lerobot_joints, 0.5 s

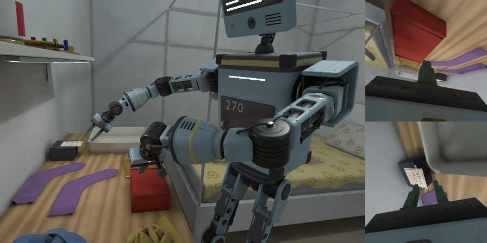R joints 68 72 -86 61 89 -23 -78, 517 -679 116, 63 -16 -76, -71 28 -65, 36. L joints 78 9 -86 70 98 -55 -47, 474 -108 157, -9 -61 -79, 99 -15 0, 0. Torso joints 513. Base. Camera 796 560 523, -57 -78 -24, -82 57 7
{"right_j1.pos": 67.7, "right_j2.pos": 71.9, "right_j3.pos": -85.9, "right_j4.pos": 61.4, "right_j5.pos": 89.4, "right_j6.pos": -22.8, "right_j7.pos": -78.1, "right_grip.pos": 33, "left_j1.pos": 78.4, "left_j2.pos": 8.7, "left_j3.pos": -86.0, "left_j4.pos": 69.7, "left_j5.pos": 98.0, "left_j6.pos": -55.3, "left_j7.pos": -47.0, "left_grip.pos": 0, "t1.pos": 513.3, "forward.pos": 0.0, "left.pos": 0.0, "turn_left.pos": 0.0}

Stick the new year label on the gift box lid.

{"right_j1.pos": 65.6, "right_j2.pos": 65.8, "right_j3.pos": -83.3, "right_j4.pos": 51.9, "right_j5.pos": 96.3, "right_j6.pos": -22.8, "right_j7.pos": -87.1, "right_grip.pos": 33, "left_j1.pos": 78.4, "left_j2.pos": 8.7, "left_j3.pos": -85.9, "left_j4.pos": 69.7, "left_j5.pos": 98.0, "left_j6.pos": -55.3, "left_j7.pos": -47.0, "left_grip.pos": 0, "t1.pos": 513.3, "forward.pos": 0.0, "left.pos": 0.0, "turn_left.pos": 0.0}
